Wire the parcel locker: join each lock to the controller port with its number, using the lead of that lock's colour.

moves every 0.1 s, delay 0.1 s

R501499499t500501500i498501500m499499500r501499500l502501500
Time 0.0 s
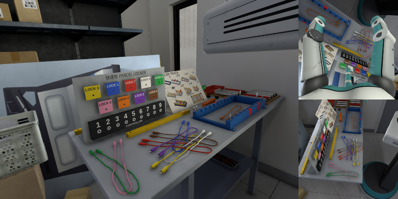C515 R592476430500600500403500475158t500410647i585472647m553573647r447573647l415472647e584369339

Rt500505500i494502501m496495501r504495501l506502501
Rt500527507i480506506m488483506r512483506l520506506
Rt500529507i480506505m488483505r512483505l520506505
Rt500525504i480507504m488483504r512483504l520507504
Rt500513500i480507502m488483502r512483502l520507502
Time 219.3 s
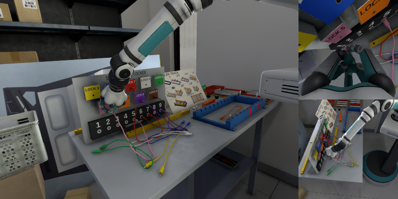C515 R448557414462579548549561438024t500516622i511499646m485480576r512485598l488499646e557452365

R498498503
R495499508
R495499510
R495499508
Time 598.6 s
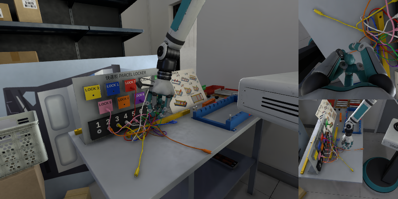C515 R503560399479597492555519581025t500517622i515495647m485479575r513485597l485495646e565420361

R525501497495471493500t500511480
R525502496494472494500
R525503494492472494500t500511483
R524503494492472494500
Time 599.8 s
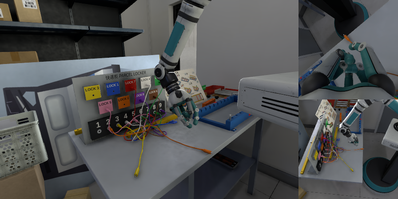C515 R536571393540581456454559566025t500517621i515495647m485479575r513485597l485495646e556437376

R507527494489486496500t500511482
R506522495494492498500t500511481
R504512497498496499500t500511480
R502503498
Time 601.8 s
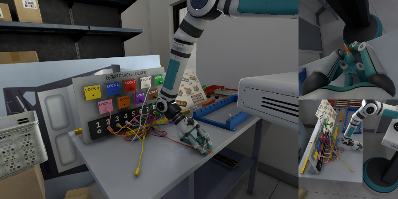C515 R548595382557565450451576543025t500517621i515495647m485479575r513485597l485495646e545462383

Ri486504494l513504495
Rt500511482i486505493l513505494
Rt500511481i483505489l517506489
Rt500511480l516505489
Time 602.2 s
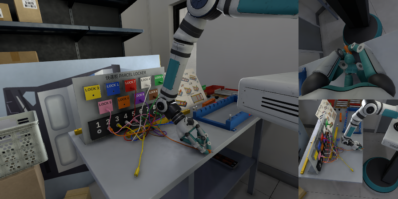C515 R547595383557566450451576544025t500517621i512496647m485479575r513485597l488496647e545462383

hold
Rt500511483l516503490
hold
Ri484503491
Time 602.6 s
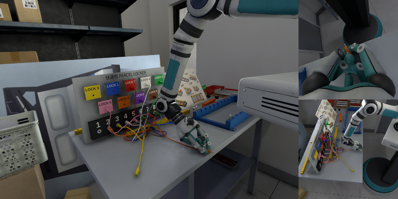C515 R547595382557565450451576544026t500517620i512498646m485479575r513485597l488498646e545462383

hold
hold
hold
hold
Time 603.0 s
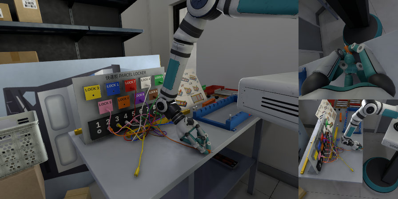C515 R547595383557566450451576544026t500517621i512497647m485479575r513485597l489497646e545462383

hold
hold
hold
hold
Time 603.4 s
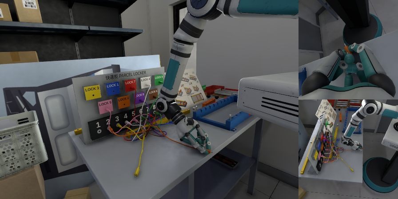C515 R547595383557566450451576544026t500517621i512498646m485479575r513485597l489497646e545462383

hold
hold
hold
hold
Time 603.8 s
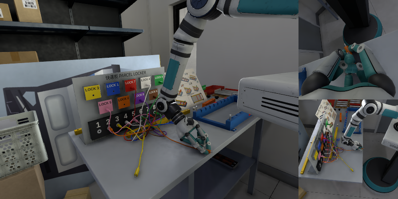C515 R547595382557565450451576544026t500517620i512498647m485479575r513485597l489497646e545462383

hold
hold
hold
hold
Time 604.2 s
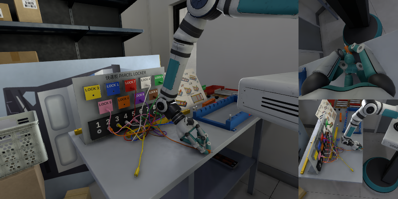C515 R547595383557566450451576544026t500517621i512498647m485479575r513485597l489497646e545462383

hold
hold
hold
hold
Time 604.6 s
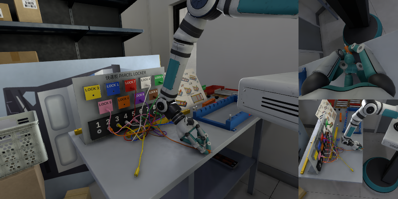C515 R547595382557566450451576544026t500517620i512498647m485479575r513485597l489497646e545462383

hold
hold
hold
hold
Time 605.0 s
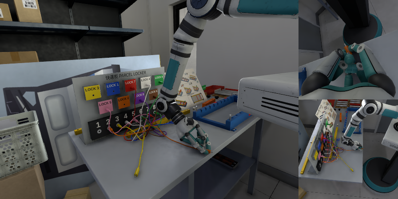C515 R547595383557566450451576544026t500517621i512498647m485479574r513485597l489497646e545462383

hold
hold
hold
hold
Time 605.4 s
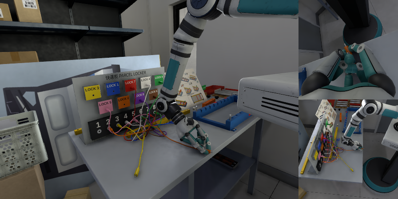C515 R547595383557566450451576544026t500517621i512498647m485479575r513485597l489497646e545462383

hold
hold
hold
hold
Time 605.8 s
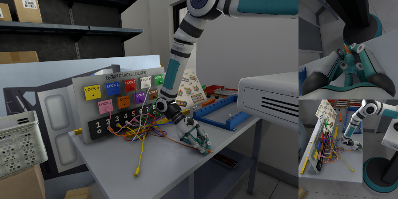C515 R547595383557566450451576544026t500517621i512498647m485479575r513485597l489497646e545462383

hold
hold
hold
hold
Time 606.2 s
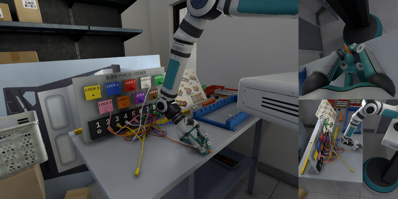C515 R547595383557566450451576544026t500517621i512498647m485479575r513485597l489497646e545462383

R500488499
R497475499501501501500
R490465499505508503500
R484461498510516506500
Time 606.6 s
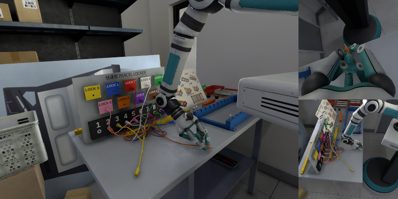C515 R546588382555567450451574546026t500517621i512499646m485479575r513485597l488499646e546457381

R479464498513522509500
R477471497514525509500
R476477498513526508500
R476480498512527508500
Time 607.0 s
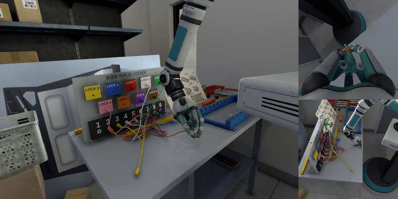C515 R535574381528582451463557574025t500517622i512499646m485479575r513485597l488499646e555437375

R478482499512528507500
R479483500511528506500
R478485501510528506500
R478486501509529506500
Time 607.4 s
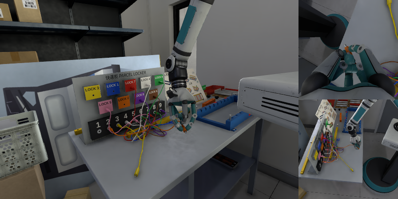C515 R524567381499592460494540592026t500517621i512499646m485479575r513485597l488499646e563425368

R479486501508529506500
R479487502508529506500
R478488503508529506500
R477488504507529506500
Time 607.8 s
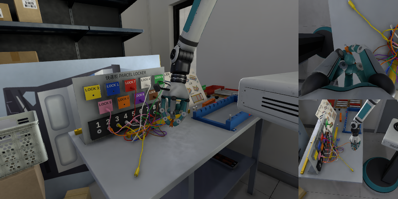C515 R513562382477595478533529590025t500516622i511499646m485479575r513485597l488499646e569417360

R477488505506530506500
R477489506506530506500
R478490508506530506500
R478491510505529506500
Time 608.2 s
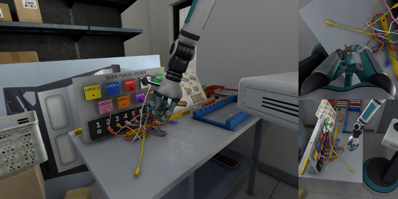C515 R502557386463593501568526569026t500517621i511499646m485479575r513485597l488499646e570414353

R479493512504529507500
R479493515504530508500
R480494518504530507500
R481495520504529507500
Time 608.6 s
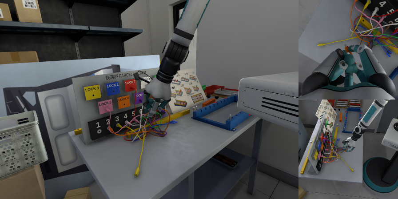C515 R492554392460588524589532534025t500517621i511499646m485479575r513485597l488499646e567414349

R482497521504529507500
R483497523504530508500
R484498525504530508500
R483500526504529509500
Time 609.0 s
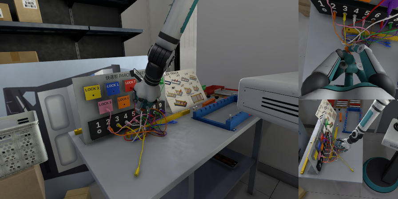C515 R483553403466582546591541493026t500517622i511499646m485479575r513485597l488499646e559418348

R482501529504529509500
R482502532503528509500
R482505535503523509500
R483506537503518507500
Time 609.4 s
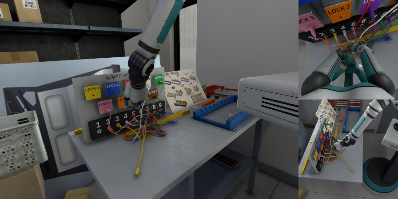C515 R475554417479576561574553459026t500517621i511499646m485479575r513485597l488499646e549427351

R485505532502510504500
R488503523
R495501512
hold
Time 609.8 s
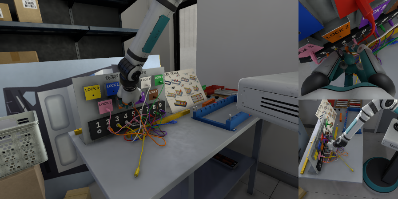C515 R468557430483574565565558451025t500516622i511499646m485479575r513485597l488499646e542437357

R501498499
hold
hold
hold
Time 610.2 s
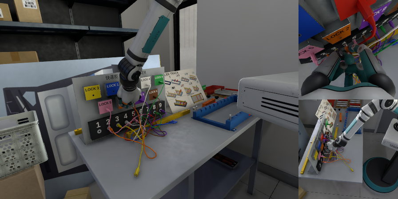C515 R468557430483574565565558451026t500517621i511499646m485479575r513485597l488499646e542437357

R498500503
R495500506
R494500508501500501500
R494499507
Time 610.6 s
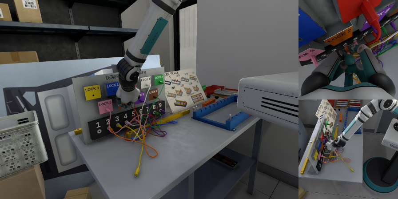C515 R466557431483574565565558451025t500516622i511499646m485479575r513485597l488499646e542438358

R496499505
R498499504
R499499504
R498498503
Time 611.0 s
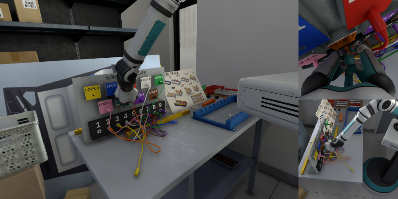C515 R464558434482573566565559452026t500517621i511499646m485479575r513485597l488499646e541441359

hold
hold
hold
R503498498
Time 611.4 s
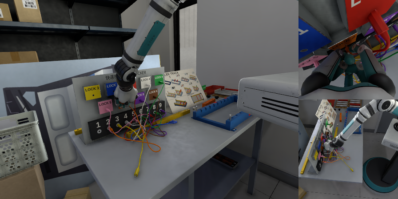C515 R463558434482573566565559451025t500517621i512501646m485479575r513485597l489500645e540441359

R505499495
R506499493
R505499493
R504499496
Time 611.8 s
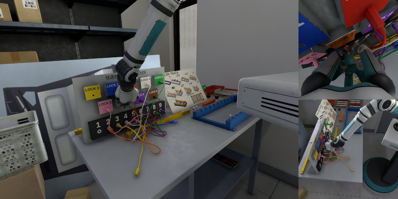C515 R465558433482573566565559452026t500517622i511501646m485479575r513485597l489500645e541440358

hold
hold
hold
R500496501
R498495502
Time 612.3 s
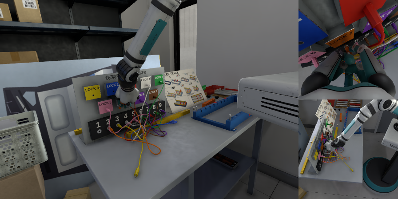C515 R465558432482573566565559452026t500517621i511501646m485479575r513485597l489500645e541439358

R498496503
R498498504
R498498504
R499498503
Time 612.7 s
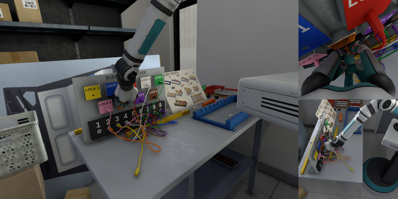C515 R464557434482573566565559452025t500516622i511501646m485479575r513485597l489500645e541440359

R500498501
hold
hold
R502499498
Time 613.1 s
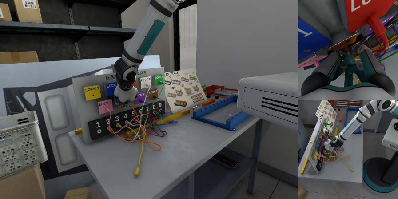C515 R463557434482573566565559452026t500517621i511501646m485479575r513485597l489501645e541441359

R504499495
R506500493
R506500493
hold
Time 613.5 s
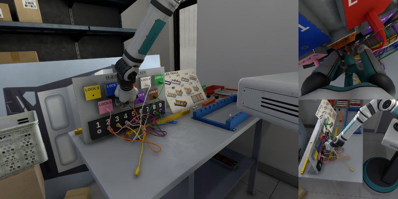C515 R464557433482573566565559452025t500516622i511501646m485479575r513485597l489500645e541440358

hold
hold
R500500501
R498500503
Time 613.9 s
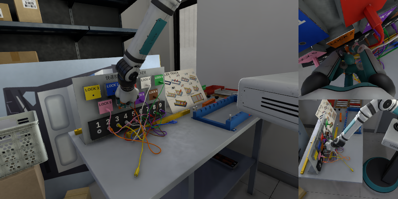C515 R465557432482573566565559452026t500517621i511501646m485479575r513485597l489500645e541439358

R498500504
R499499504
R499498503
R498497502
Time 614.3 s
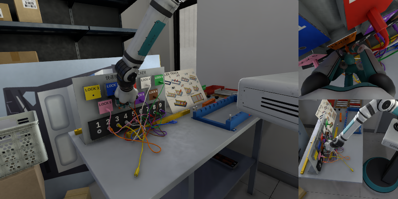C515 R464558434482573566565559452026t500517621i511501646m485479575r513485597l489500645e540441359

R499498502
hold
hold
hold
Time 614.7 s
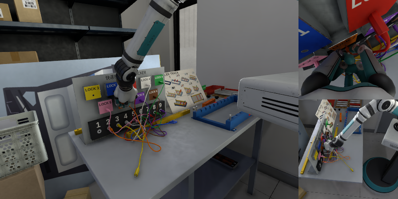C515 R463557435482573566565559451026t500517622i512502646m485479575r513485597l489501645e540441359

hold
hold
R502499498
R503499497
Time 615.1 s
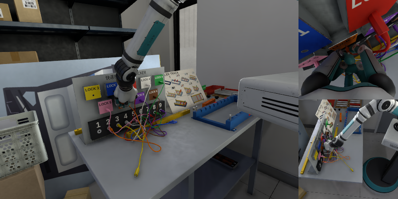C515 R463557435482573566565559451026t500517621i512502646m485479575r513485597l489501645e540441359

R503498497
R502497498
R501497499
R500498501
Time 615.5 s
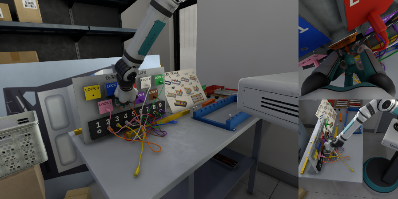C515 R464557434482573566565559452025t500516622i512501646m485479575r513485597l489500645e541440359

R499498502
R499498502
hold
hold
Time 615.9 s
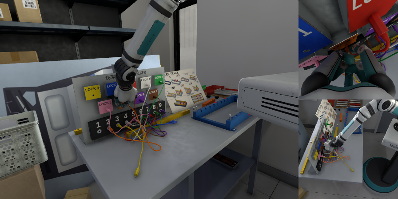C515 R463557434482573566565559452026t500517621i512502646m485479575r513485597l489501645e540441359

R499499501
R497499501
R497498501
R499497501
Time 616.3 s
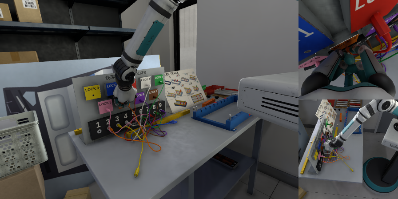C515 R462557435483574566565559451026t500517621i512504645m485479575r513485597l489501645e540442359

R502497503
R504498504
R503499504
R501500503
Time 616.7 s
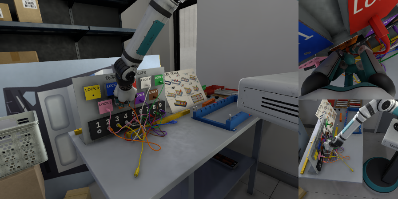C515 R463557435482574565565559451026t500517622i511503645m485479575r513485597l489502645e540441359

R499498502
R498497502
R498499502
R499502502
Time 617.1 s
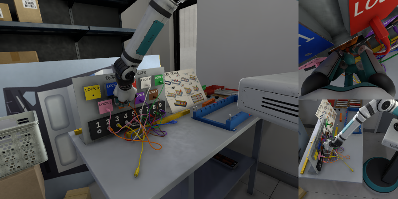C515 R462557435483574565565559451026t500517621i511504645m485479575r513485597l489503644e540442360

hold
hold
R500499502
R500498502
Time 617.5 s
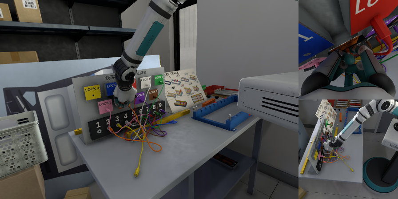C515 R462557436483574566565559451025t500517622i512504645m485479575r513485597l489503644e540442360

hold
R500498502
hold
hold
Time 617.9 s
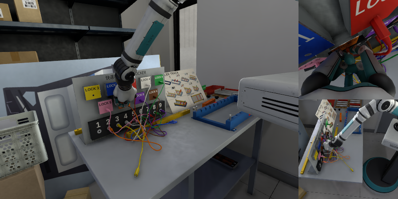C515 R462557436483574565565559451026t500517621i512504645m485479575r513485597l489503644e540442360

hold
R500498503
R499496504
hold
hold
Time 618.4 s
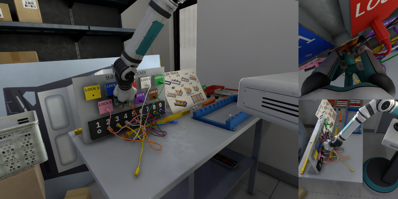C515 R462556436483574565565559451025t500516622i511505645m485479575r513485597l489504644e540442360

R500501503
R500503502
R500503502
hold
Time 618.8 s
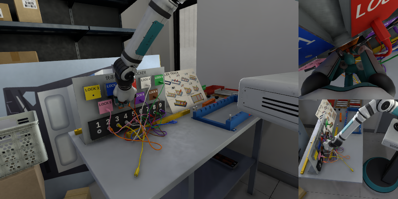C515 R462557436483574565565559451026t500517621i511504645m485479575r513485597l489504644e540442360

R500499503
R500498502
R500498502
hold
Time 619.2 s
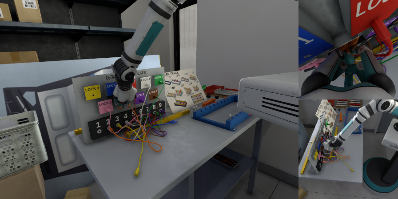C515 R462557436483574565565559451026t500517621i511504645m485479575r513485597l489504644e540442360

hold
Rt500511483i508497501l492497501
Rt500511482l492497500
Rt500511481i508497500l492497500
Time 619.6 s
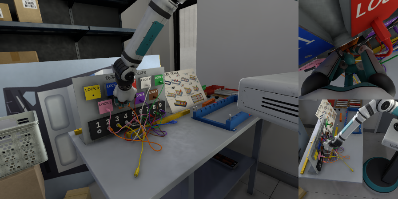C515 R462557437482573566565559452025t500517622i515503645m485479575r513485597l485502644e540442360

R501499500t500511480i507496500m502503515l493496500
Ri501496501l499496502
Rt500511483i498495501l502496502
Ri494494501l507496501
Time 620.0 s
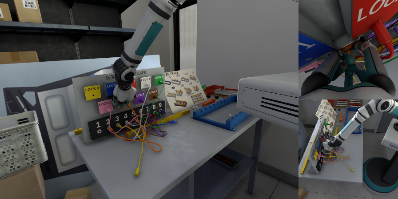C515 R462557437482573566565559452025t500517621i519499646m485479575r513485597l481499645e540442360

Ri490492500l511494500
Ri489490499l511493499
Rt500511481i492489500l509492500
Rt500511479i498489501l502492501
